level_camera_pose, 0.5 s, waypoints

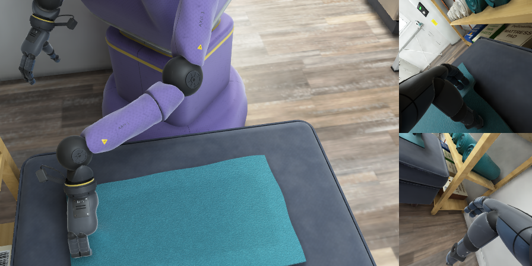R -442 824 923, 0 100 0, -57 0 -82, 83, tips 17 -11 104, 26 92 107, 7 92 107. L -250 869 422, 0 100 -2, -17 2 99, 63, tips 16 7 105, 26 -72 107, 7 -72 107. Camera 1341, 0 77 64, 100 0 0
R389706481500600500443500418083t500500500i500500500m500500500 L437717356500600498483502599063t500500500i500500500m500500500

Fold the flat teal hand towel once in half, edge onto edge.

L438718356500600499483501599025t502473500i500515497m500509499
